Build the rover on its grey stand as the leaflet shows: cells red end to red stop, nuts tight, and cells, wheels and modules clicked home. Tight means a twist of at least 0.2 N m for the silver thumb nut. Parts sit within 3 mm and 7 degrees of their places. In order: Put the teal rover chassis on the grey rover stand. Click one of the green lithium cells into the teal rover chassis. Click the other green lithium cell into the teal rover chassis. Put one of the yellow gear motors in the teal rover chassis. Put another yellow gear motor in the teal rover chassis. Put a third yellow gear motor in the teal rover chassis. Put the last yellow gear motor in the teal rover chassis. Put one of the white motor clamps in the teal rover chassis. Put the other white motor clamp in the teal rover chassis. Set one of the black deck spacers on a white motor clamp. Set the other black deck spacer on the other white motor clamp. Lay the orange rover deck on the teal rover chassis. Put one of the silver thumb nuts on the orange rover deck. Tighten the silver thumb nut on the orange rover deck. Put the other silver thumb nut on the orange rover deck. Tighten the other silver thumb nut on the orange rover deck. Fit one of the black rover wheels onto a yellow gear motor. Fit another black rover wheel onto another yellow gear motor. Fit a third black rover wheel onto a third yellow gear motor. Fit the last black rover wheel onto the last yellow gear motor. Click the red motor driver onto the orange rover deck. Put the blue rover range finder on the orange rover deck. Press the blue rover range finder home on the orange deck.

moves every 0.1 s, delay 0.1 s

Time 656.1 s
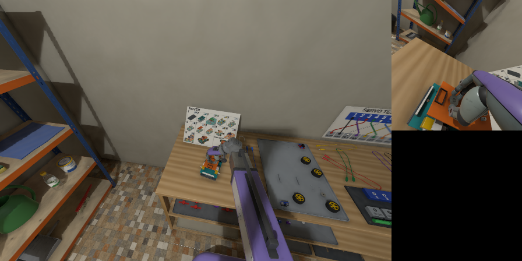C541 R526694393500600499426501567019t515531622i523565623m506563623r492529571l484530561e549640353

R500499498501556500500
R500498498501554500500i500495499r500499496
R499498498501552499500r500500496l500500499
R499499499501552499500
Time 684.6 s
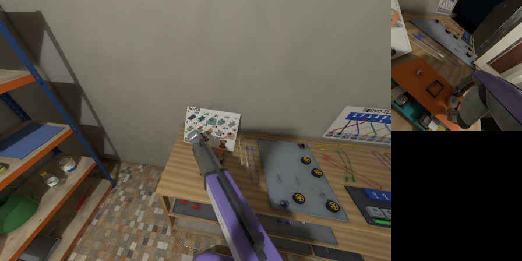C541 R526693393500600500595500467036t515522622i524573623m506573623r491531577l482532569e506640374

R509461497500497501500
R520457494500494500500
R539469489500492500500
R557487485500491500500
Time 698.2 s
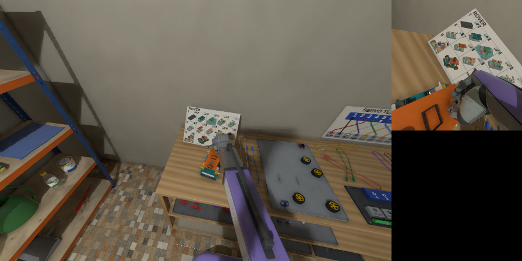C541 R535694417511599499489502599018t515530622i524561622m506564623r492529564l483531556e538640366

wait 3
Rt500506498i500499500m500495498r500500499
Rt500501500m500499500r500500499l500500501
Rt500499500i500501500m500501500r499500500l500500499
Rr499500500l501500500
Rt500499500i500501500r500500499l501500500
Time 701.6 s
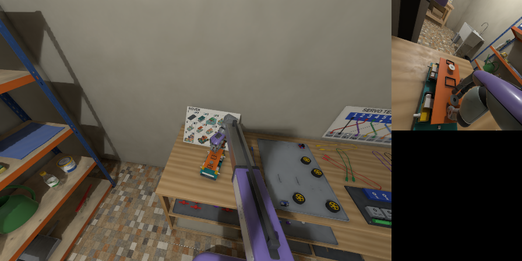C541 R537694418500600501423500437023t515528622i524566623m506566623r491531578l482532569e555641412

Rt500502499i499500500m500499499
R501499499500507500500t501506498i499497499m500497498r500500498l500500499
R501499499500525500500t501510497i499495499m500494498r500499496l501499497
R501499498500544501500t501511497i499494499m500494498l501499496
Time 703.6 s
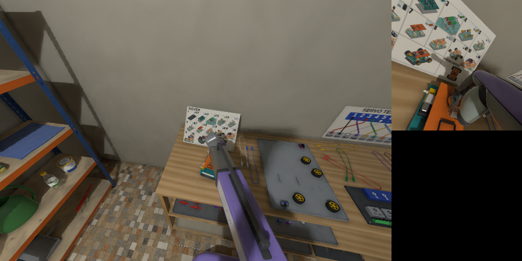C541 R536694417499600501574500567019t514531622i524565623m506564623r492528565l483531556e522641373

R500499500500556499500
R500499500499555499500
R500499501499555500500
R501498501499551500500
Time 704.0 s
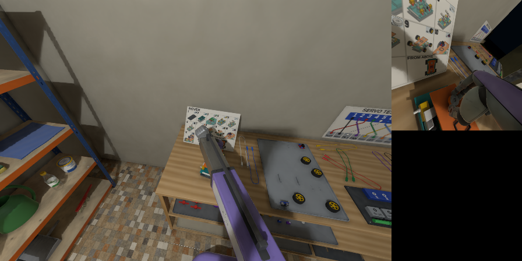C541 R536694417500600501600500497019t515531622i524565623m506563623r492528565l483531556e514641392

R501498500499540500500
R501498500499527500500
R501499500499513500500
hold
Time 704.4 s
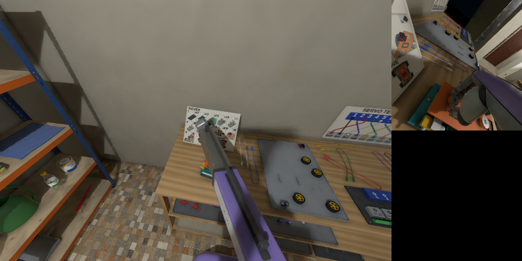C541 R536694418500600501586500450019t514531622i524565623m506564623r492528565l483531556e515641403

Rt504508498i499495499m500496499
R501498499t504507498i500496499r500501498
hold
Rl501500502
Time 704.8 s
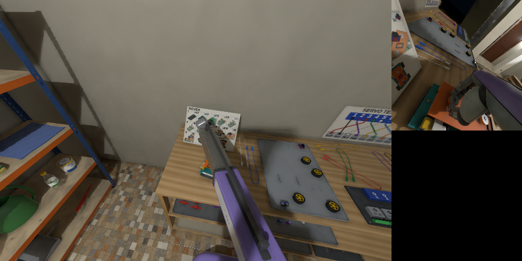C541 R536694418500600500586500448019t516530622i524565623m506564623r492529564l483531556e515641404

Rt502508497i499496499
Rt501505499i499497500m500498499r500500499l500500501
R501499499500498500500t500501500i500499500m500499500r500500499l500500499
R501499499500489500500t500499500i500501500m500501500r500500499
R501499499500470500500r499500500
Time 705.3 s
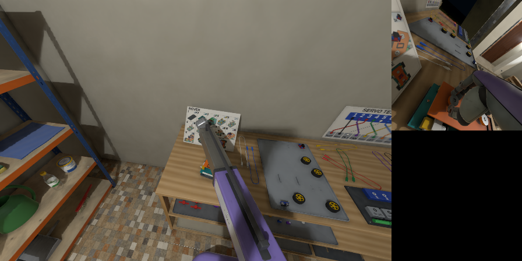C541 R536694418500600500588500453021t515529622i524566623m506564623r492529564l483531556e515641403

R501499499500453500500t500499500i500502500m500501500r500500501
R500499498501445500500t500499500i500502500m500501500r500500501l500500501
R500498498501443500500t500496500i500504500m500504500r500500499
R500498498501444500500t500496500i500504500m500507500r500500503l500499505
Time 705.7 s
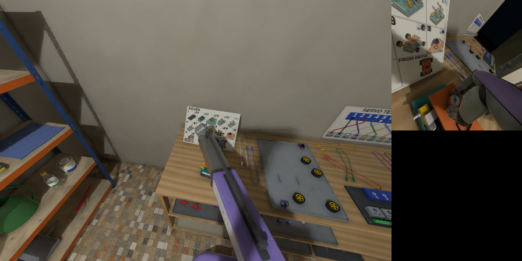C541 R536694418500600500598500522026t516527622i524568623m506567624r492529565l483531556e516641384

R501498498501444500500r500501506l500500508
R501499498501443500500m500502500l500500506
R501499498501443500500l500502508
R501499498501444500500t499500500r499501503
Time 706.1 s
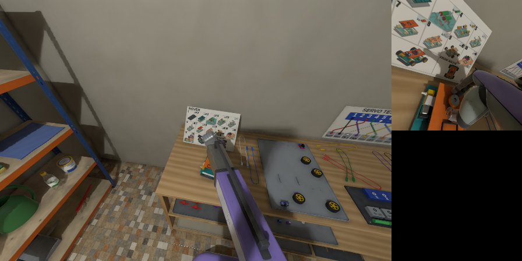C541 R536694418501600499554501584032t516524622i524571623m506572624r492530571l482530564e528641368

R502498499501444501500r499501503l500501505
R503498499501444501500r499501503l500501504
R503498500501443501500r500501503
R502498500501444502500
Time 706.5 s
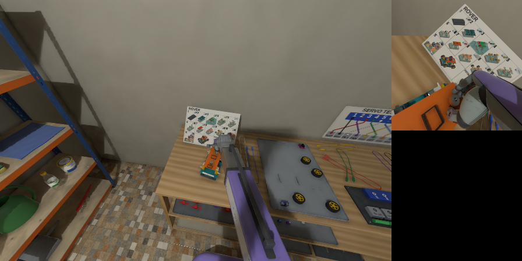C541 R537694417502600499478501598032t515524622i524571623m506571623r491531576l482532569e546641366

R501498500500444502500r500500502l501501502
R501498500500444502500
R500498501500443502500
R500498501499443502500
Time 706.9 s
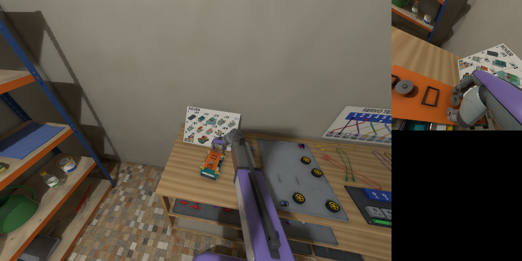C541 R537694418502600501416501554032t515524622i524571623m506571623r491532579l482532570e559641380

R501499500499443501500r500500499
R501499500499443501500
R500498500499444500500
R500498500498444500500
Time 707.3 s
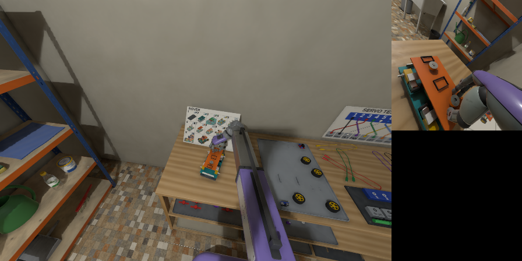C541 R537694418501600502402501478032t515524622i524571623m506571623r491532578l482532570e560641401

R500498500498451500500t500503500i499493500m500496500
R500498499498469500500t500505500i499491499m500493499
R500498499499487500500t500505500i500493499m500493499
R501498498499498500500t500505500i500498500m500495500
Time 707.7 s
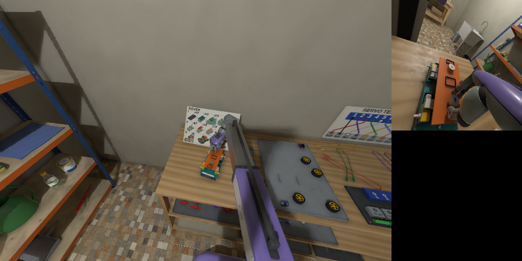C541 R537694418500600501423501437022t515528622i524565623m506565623r491532578l482532570e555641412

R501499499499502500500t500501500i500498500m500499500
Rt501506498i499496499m500498499r500499498l500500499
R501499499500509500500t501508497i499494499m500496498r500499496l501499496
R501499499501528500500l502499496
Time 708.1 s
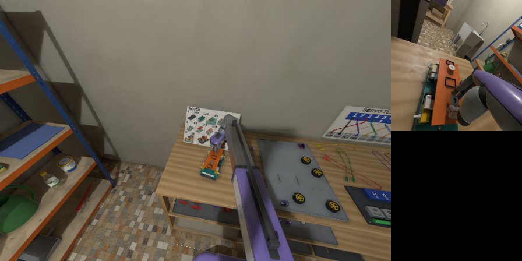C541 R537694418501600500419500441020t515530622i524565623m506565623r491531577l482532569e555641412

R501499498501545500500t501508498i499493499m500495499r500499496l502499496
R501498498501553501500t502509497i499492498m500495498r500499496l502500496
R501498498501555501500t503511497m500494498r500499496l501499496
R501499499501555501500t503512497m500494498r500499496l501499496
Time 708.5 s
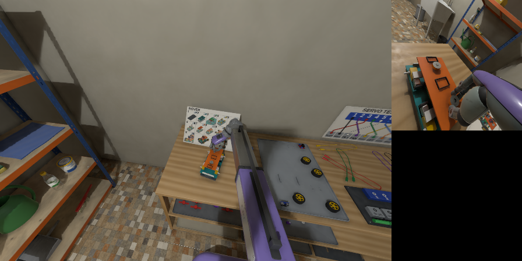C541 R537694418501600500400501505019t514530622i524563623m506564623r492530572l484531563e562641395

R501498498501555501500r500499496l500499496
R501498498501555500500t503512496r500499496
R501499498501555500500r500499496
R500499498501555500500r500500496l501501498
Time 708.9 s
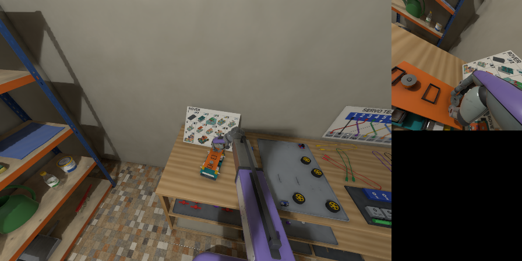C541 R537694418500600499431501572018t514530622i524564623m506564623r492529568l483530559e557641376

R500499498501555500500
R500498498502555500500i498492499r500500496l500501499
R500498498502555499500
R499499498501555499500
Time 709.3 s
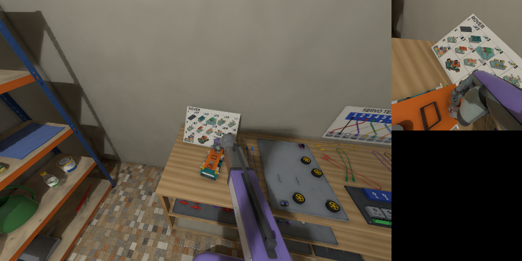C541 R537694417499600500500500600018t514531621i524564623m506564623r492529565l483531556e542641365

R499499499501554499500
R500499499501555499500
R500499500500556499500t504511497r500500498
R500499500500556499500
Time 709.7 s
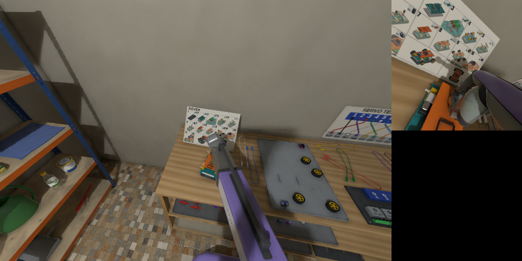C541 R536694418499600500570500572018t514530621i524563623m506564623r492528565l483531556e525641370

R500498500500555499500
R500499500499555499500
R500499500499555499500
R500498500499555500500
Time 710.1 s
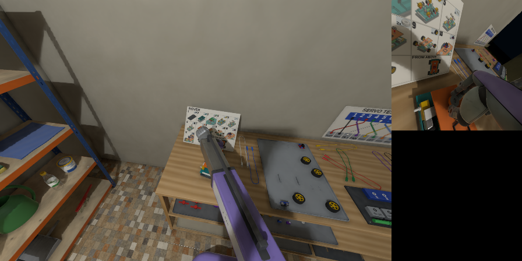C541 R537694418500600501600500505018t514530622i524563623m506563623r492528564l483531556e515641387

R500498500499551500500
R500498500499538500500
R500498500499525500500
R500498499499512500500
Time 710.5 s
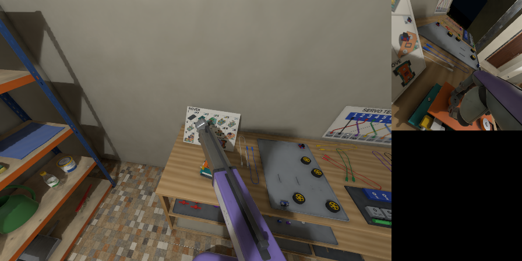C541 R536694418500600501587500451018t515530622i524563623m506564623r492528564l483531556e515641403

hold
hold
R501499500500499500500t503511497i499494499
R501499500500494500500t501504499i500498499m500498499r500500499
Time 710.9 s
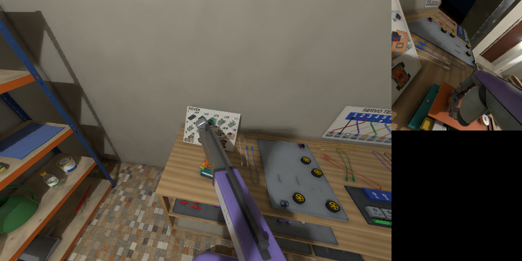C541 R536694418501600500586500449018t515530622i524563623m506563623r492528564l483531556e515642404

R501499499500476500500t500499500i500501500m500501500r499500500l499500500
R501499499500457500500r499500500l500500499
R501498498500446500500t500499500m500501500r501500500l501500500
R501498498500443500500t500499500i500501500m500501500r501500500l501500500
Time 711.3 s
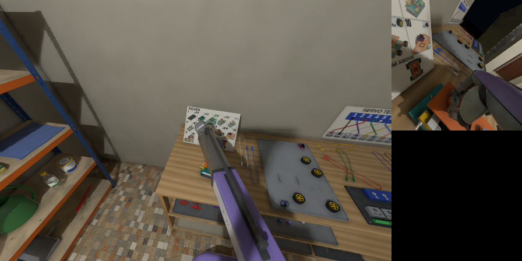C541 R537694418500600500600500496022t515528622i524565623m506565623r492528564l483531556e514641391

R501498498501443500500t500498500i500502500m500502500
R501498498501443500500t500495500i500509500m500506500r499500503l500500502
R501498498501443500500i500506500m500505500r499499505l500500509
R501499498501444500500t500498500r499502508l500500506
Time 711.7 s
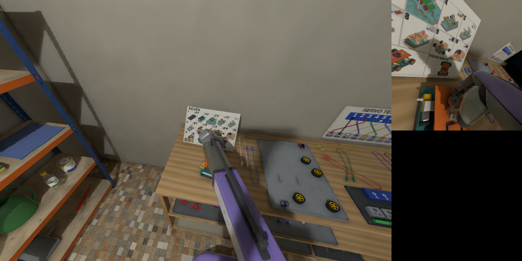C541 R537694418500600499573500568032t515524622i524571623m506570623r492528567l483531559e523641372

R501499498501444501500r500501506l500501509
R502499498501444501500i500499500l500501505
R503498499501443501500r500501503l499501504
R503498500501444501500r500501503l500501502
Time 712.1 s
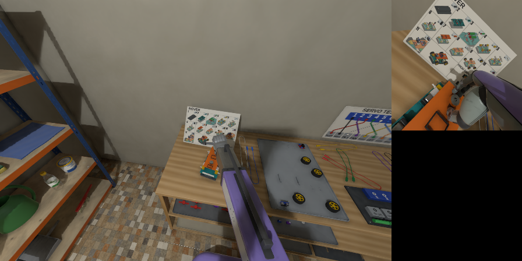C541 R537695417501600499504501600032t515524622i524571623m506571623r492530575l482531566e540641365

R502498500501444501500l500501502
R501499500501444502500r499501502l500501504
R501499500500443502500
R502498501500443502500l500500502
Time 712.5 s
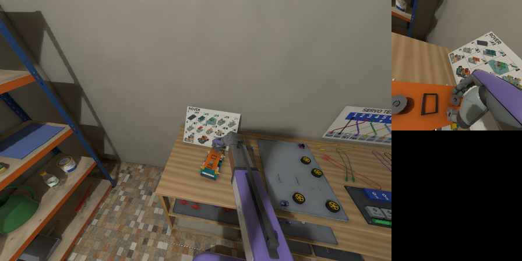C541 R537695418502600500432501574032t515524622i524571623m506571623r491531578l482532570e556641374

R501498500499443501500
R501498500499443501500
R501498500499444501500
R501498500499444501500
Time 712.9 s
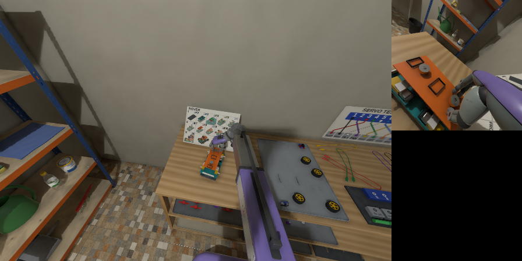C541 R537694418501600502400501504032t515524622i524571623m506571623r491531578l482532570e562641395

R500499500498444500500
R500498500498446500500t500502500i500495500m500498500
R500498500498463500500t500505500i500492500m500495500
R501498499498483500500t500505500m500495500
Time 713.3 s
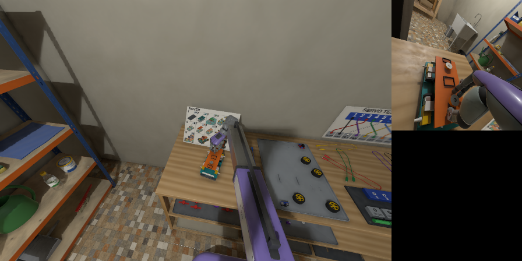C541 R537694418500600501420501440027t515526622i524567623m506569623r491531578l482532570e555641412

R501499498499497500500t500505500m500495500
R501499499500502500500t500504500m500496500
Rt500501499i499497499m500499499
R501499499500504500500t501505498i499494499m500497498r500500498l501500499
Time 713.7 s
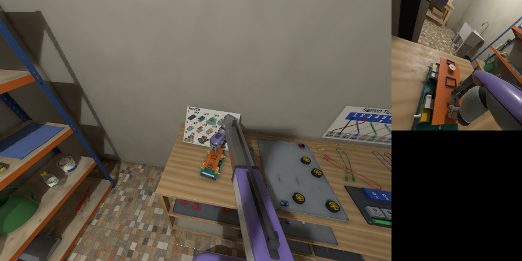C541 R537694418500600501422501438021t515529622i524565623m506566623r491531578l482532570e555641413

R501499499500522500500t501510497i499492499m500494498r501499496l502499496
R501499499500541500500t501511497i499492498m500494498
R502498499500552500500t501509497r500499496l502499496
R501498499501554501500t502509497i498492498r500499496l501499496
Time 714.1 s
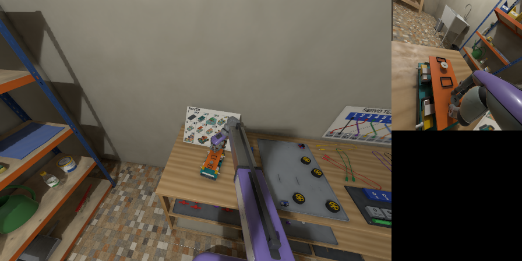C541 R537694418501600500402501480018t515531621i524564623m506565623r492530575l483531566e561641402

R501499498501555501500r500499496l501499496
R501498498501555501500r500499496l501499496
R501498498501555500500r500499496l501500497
R501498498502555500500r500499496l501500497
